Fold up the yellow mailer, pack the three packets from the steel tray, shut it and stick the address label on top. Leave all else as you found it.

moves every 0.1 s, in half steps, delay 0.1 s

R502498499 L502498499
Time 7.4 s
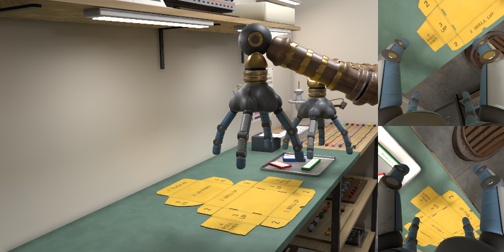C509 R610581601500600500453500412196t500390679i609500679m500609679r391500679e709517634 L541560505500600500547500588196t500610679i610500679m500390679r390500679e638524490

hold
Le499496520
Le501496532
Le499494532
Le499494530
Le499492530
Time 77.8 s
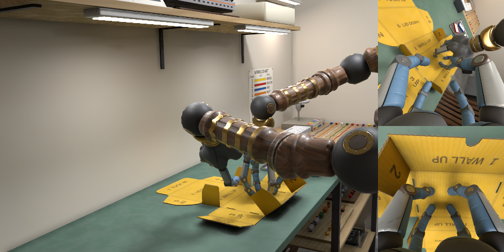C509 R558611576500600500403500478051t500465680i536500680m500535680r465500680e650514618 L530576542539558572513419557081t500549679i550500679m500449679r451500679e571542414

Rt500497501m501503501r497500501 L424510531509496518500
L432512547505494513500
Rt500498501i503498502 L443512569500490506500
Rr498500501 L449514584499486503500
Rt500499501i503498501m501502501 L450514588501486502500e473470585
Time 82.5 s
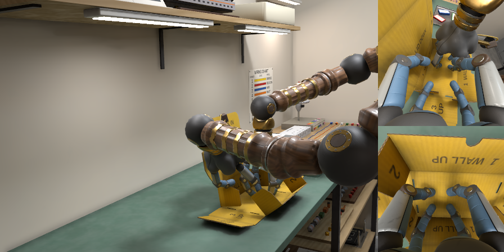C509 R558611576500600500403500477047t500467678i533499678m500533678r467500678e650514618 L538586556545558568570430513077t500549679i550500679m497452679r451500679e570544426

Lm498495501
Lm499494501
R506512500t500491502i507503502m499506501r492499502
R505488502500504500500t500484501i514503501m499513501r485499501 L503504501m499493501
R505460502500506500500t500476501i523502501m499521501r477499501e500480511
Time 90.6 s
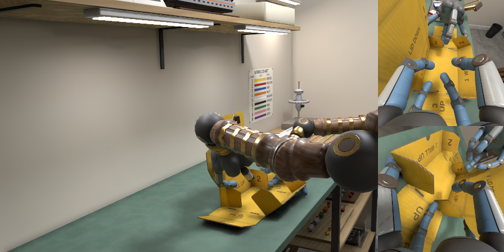C509 R567605591441550437421477556196t500376673i550500679m500614677r476500679e708555610 L541588554541562566580440507079t500549679i535500679m499451679r490500679e573545422

Rt500506504r489495503
Rt500504503
Rt500504503r490495502
Rt500501501
Rt500499499
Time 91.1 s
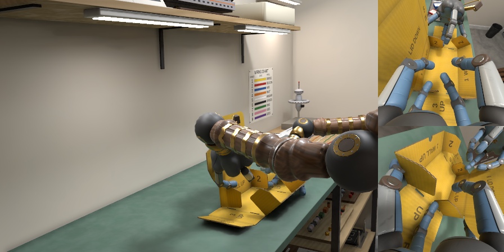C509 R567605591441550437420477556196t500378675i550500679m500614677r477500678e708554610 L541588554541562566580440507079t500549679i535500679m499451679r490500679e572545422

Rt500497498r488495504
hold
R502504499497502497500t500501500r496501502
R501502497495502491500r495501503
R499500498493502488500t500503501
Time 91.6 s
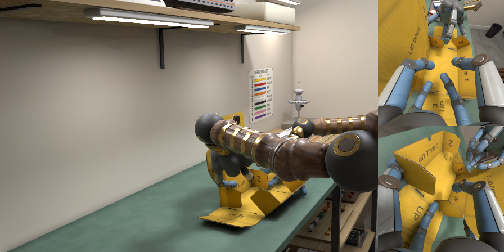C509 R567605591442551437420480557196t500376673i550500679m500614677r478501678e708554611 L541588554541562566580440507079t500549679i535500679m499451679r490500679e572545422

R499496498495502487500t500501500r492499504
R499496496496502484500t500499500r490496504
R500494494497502480500t500497499r490495503
R500494496500502478500t500500501r493494501
R502494495505504481500
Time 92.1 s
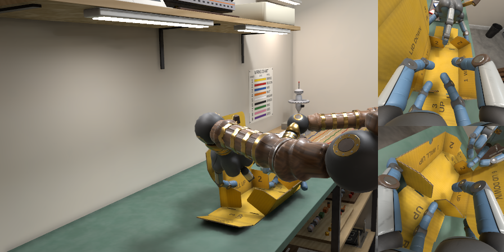C509 R566605591450559436419494558196t500374672i550500679m500614677r473498680e703549616 L541588554541562566580440507079t500549679i535500679m499451679r490500679e573545422

R503496497506504487500
R501498497502502493500t500505502r504504499
Rt500502500r507508497
Rt500500498r509509496
Rt500500499r508507496
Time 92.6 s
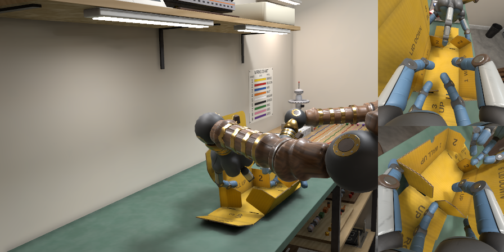C509 R567605591453563439419497559196t500376673i550500679m500614677r478504678e702547618 L541588554541562566580440507079t500549679i535500679m499451679r490500679e573545422

R501498497t500499500r504502499
Rt500501502r497496502
Rt500506505r490491505
Rr489491504
Rr489491503
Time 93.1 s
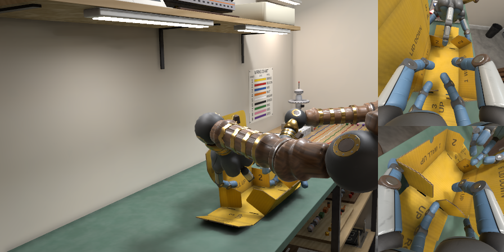C509 R567605590453563438419497559196t500378675i550500679m500614677r475499680e703547618 L541588554541562566580440507079t500549679i535500679m499451679r490500679e573545422

Rt500503501r491494502
Rt500497497r496499500
Rt500497497r501505499
Rt500497497m500496501r494501500
Rt500499497m500487504r494500499
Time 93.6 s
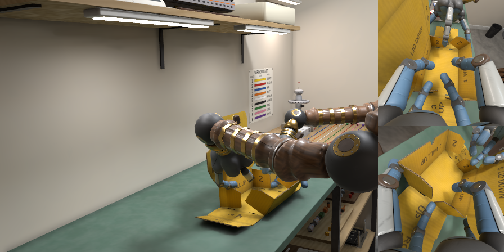C509 R567605590453563439419497559196t500376673i550500679m500613677r471497679e703547618 L541588554541562566580440507079t500549679i535500679m498451679r490500679e573545422

Rt500502498r494496499
Rt500503500m500489503r493494500
Rm500492502r490493502
Rm500493501r487494503
Rm500494501r487497504
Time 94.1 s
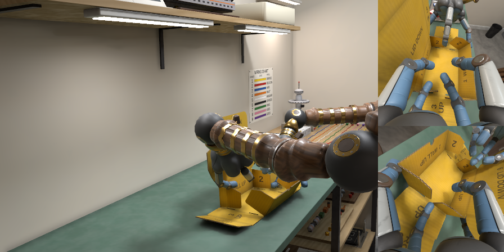C509 R567604590453563439419497559196t500377671i550500679m500597682r467491678e703547618 L541588554541562566580440507079t500549679i535500679m498451679r490500679e573545422

hold
R502502499
hold
hold
Rt500527509m500496499r493505502
Rm500496500r489508504
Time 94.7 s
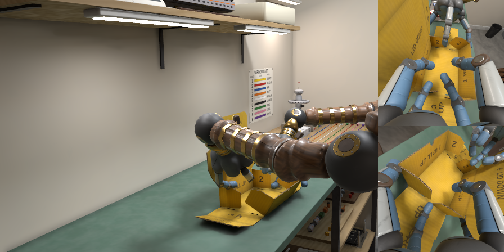C509 R566604590453563439419496559196t500378671i550500679m500593682r465491679e702546618 L541588554541562566580440507079t500549679i535500679m498451679r490500679e573545422

Rt500527508m500496500r487509504
Rt500527504m500495499r487507503
Rt500526503r488503503
Rt500521501m500496499r488498502
hold
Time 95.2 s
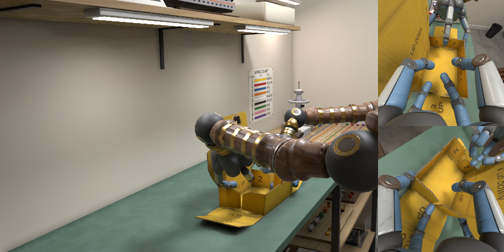C509 R567604590454564438419498559150t500415681i550500679m500585681r463499681e702546618 L541588554541562566580440507081t500549679i535500679m499449679r490500679e573545422

hold
Rt500481496m500494499r497491499
Rt500480496m500493500r495491499
Rt500480495r493491500
Rt500486495r489491501 L502506499
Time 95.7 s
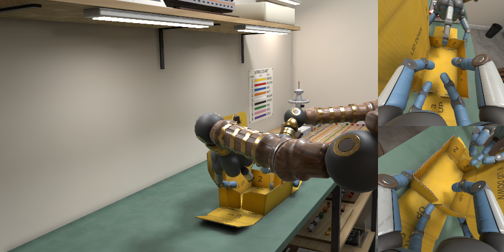C509 R566604591453564439419497559165t500397677i550500679m500581680r465494679e702546619 L541588554541562566580440507080t500549679i535500679m499450679r490500679e572545422

Rt500495499r487492503
Rt500507504r487494503
hold
hold
Rt500522504r495506502
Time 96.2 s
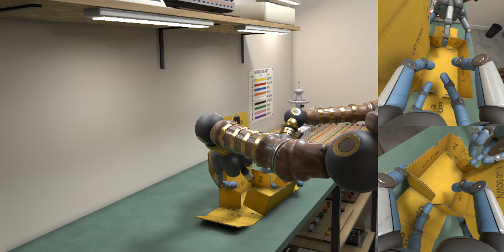C509 R567604591453564439419497559167t500393677i550500679m500580681r463491680e702546619 L541588554541562566580440507080t500549679i535500679m498450679r490500679e573546422

Rt500525504r493509503
Rt500526503r492509503
Rt500518501r489508503
Rt500504501r487505503
Rt500489499r488502502
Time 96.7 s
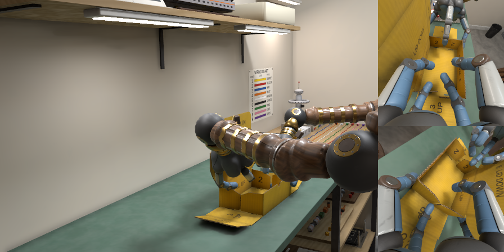C509 R567604590454564439419498559146t500417680i550500679m501583680r462497681e702546619 L541588554541562566579440507081t500549679i535500679m497449679r490500679e573546422

hold
hold
Rt500496499r496495500
Rt500495499r494494501
Rt500496499r491493502
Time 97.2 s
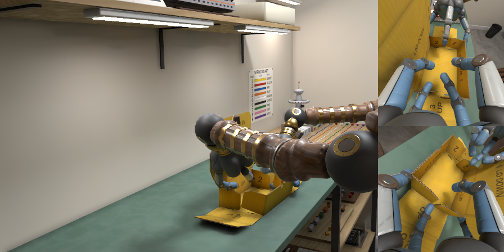C509 R567604591453564439419497559160t500401679i550500679m501581681r464495680e702546619 L541588554541562566579440507081t500549679i535500679m497449679r490500679e573546422

Rr488493503
Rt500504501r487495503
Rt500509502m500497499r487496503
Rt500513503r487498503
Rt500515503m500498499r487499503
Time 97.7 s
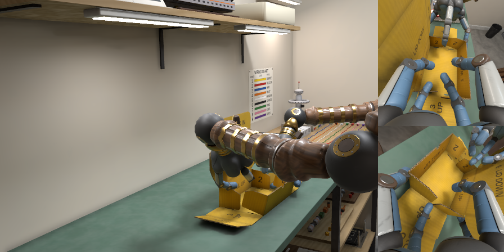C509 R566604591453564439419497559160t500401678i550500679m500580680r462493681e702546619 L541588554541562566579440507081t500549679i535500679m497449679r490500679e573546422

Rt500513502m500496499r488500502
Rt500508501m500495499r489500502
Rt500501500m500492499r490499501
hold
hold
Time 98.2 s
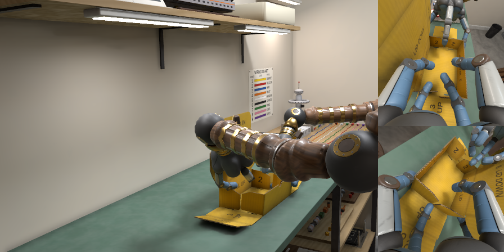C509 R567604590454564439419498559152t500408680i550500679m500580679r462494680e702546619 L541588554541562566579440507081t500549679i535500679m497449679r490500679e573546422

hold
hold
L502486493t500497500i511500500m504506499r469500500
L498468484499498496500t500501500i515500500m504503499r464500500
L484462457491492488500t500501500i513500500r470500500
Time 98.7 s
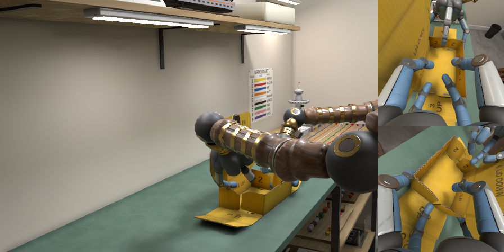C509 R566604591454564439419498559153t500407679i550500679m500580679r463494680e702546619 L541586553542562566579439508079t500548679i540500679m499449679r477500679e573546422

L471466430483484479500m501500500r481500500e485476467
L463470415479480474500i503500500m499499500e483472461
L462476416478484476500e481468467
L460498430478498498500
L461520442476512520500m500499500
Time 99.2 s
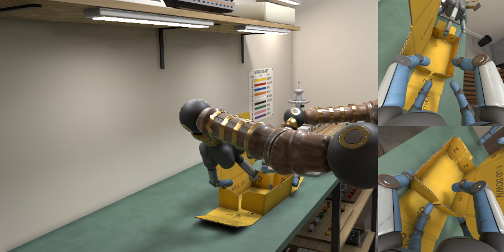C509 R566604591454564439419498559154t500407679i550500679m500580679r462494680e702546619 L531579532543568560567432529079t500549679i550500679m500451679r451500679e569538411

L463532448475520529500
L462532450474522532500
L463532448474520532500e467452498
L463532448475520531500e472456494
Re497500499 L463532448476520533500e477464496
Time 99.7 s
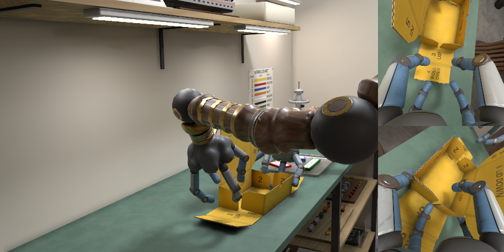C509 R566604591454564439419498559154t500407679i550500679m500580679r462494680e702546619 L520590517529589534588461527080t500549679i550500679m500450679r451500679e561527408

L464532450474520533500e480468499
L464532450474520532500e484470498
L466536451475518529500e485476501
L475552462474512527500e487486516
L488566479473504523500e489498532
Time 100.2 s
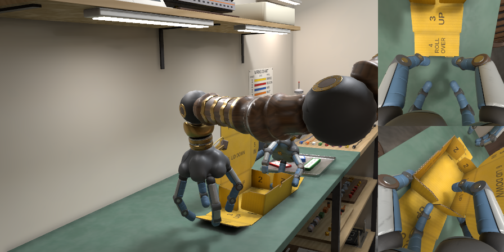C509 R566604591454564439419498559154t500407679i550500679m500580679r462494680e702545619 L509601502506600508598493516080t500549679i550500679m500450679r451500679e557520407

L496544491482500513500
L501514497
hold
hold
hold
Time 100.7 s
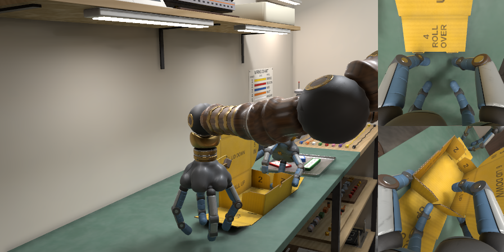C509 R566604591454564439419498559154t500406679i550500679m500580679r462494680e702545619 L508608501500600500599500517080t500549679i550500679m500450679r451500679e557520410

hold
Rt500495499m500500501r496501502
Rt500492498r494501502
Rt500490498r493501503
Rm499495500r490502503
Rt500501501m498492499r488502503
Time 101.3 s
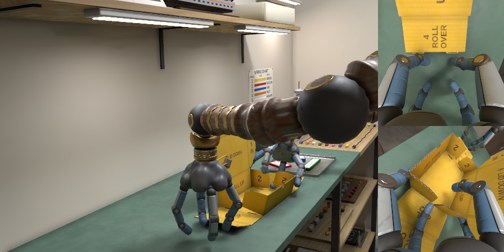C509 R567604591453564439419497559169t500395677i550500679m501584679r463494680e703545619 L508608501500600500599500517080t500549679i550500679m500450679r451500679e557520410

Rt500510503m498492500r488503503
hold
hold
Rt500508501m500495500r497500500
Rt500510500m500492499r496499499
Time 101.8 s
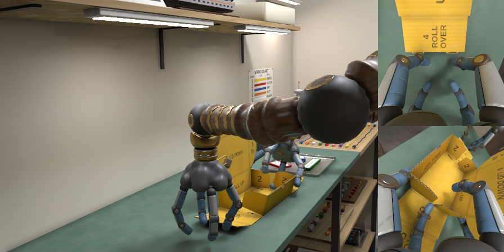C509 R567604591454564439419498559163t500400679i550500679m500583679r462495681e702545619 L508607501500600500599500517080t500549679i550500679m500450679r451500679e557520410

Rt500510500m500491500r494499499
Rm500489500r492498500
Rt500503501m499487500r489499502
Rt500499502m499487500r488499503
hold
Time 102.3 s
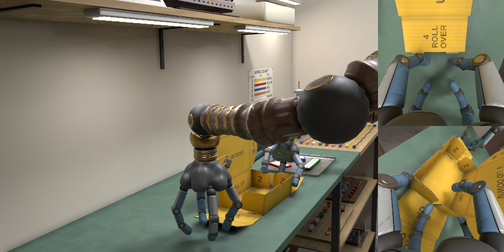C509 R566604591453564439419498559154t500406679i550500679m500579679r463494678e702545619 L508608501500600500599500517080t500549679i550500679m500450679r451500679e557520410

Rt500504500m500501500r497501502
Rt500513499m500502500
Rm500502500r497502502
Rt500516499m499498500r495502502
Rt500512501m499492501r493501503
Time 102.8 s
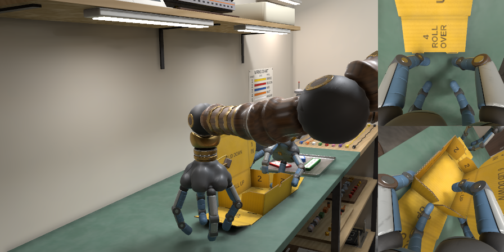C509 R567604591453564439419497559154t500411678i550500679m501585679r464495679e703546619 L508607501500600500599500517080t500549679i550500679m500450679r451500679e557520410

Rt500508502m498487501r491500503
Rt500504503r488499503
hold
hold
hold
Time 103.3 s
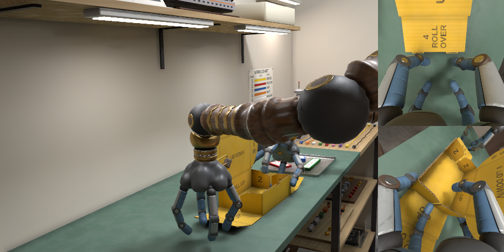C509 R566604591453564439419497559147t500414680i550500679m500581679r463494680e702545619 L508608501500600500599500517080t500549679i550500679m500450679r451500679e557520410

Rt500489498m500499499r496500500
Rt500485497m501498499r494500501
Rt500483496r492500501
Rt500489498m500494499r488500503
Rt500497501m500491500r487500503
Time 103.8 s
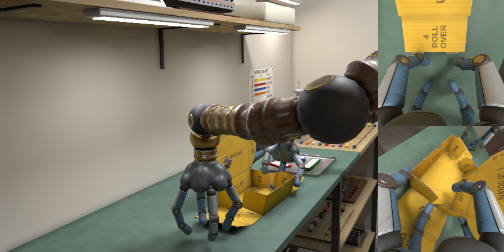C509 R566604591453564439419497559168t500396676i550500679m501583678r464494679e702545619 L508608501500600500599500517080t500549679i550500679m500450679r451500679e557520410

Rt500505504m499488500r487501503
hold
hold
Rt500514501m500499501r494501502
Rt500513501r492501503
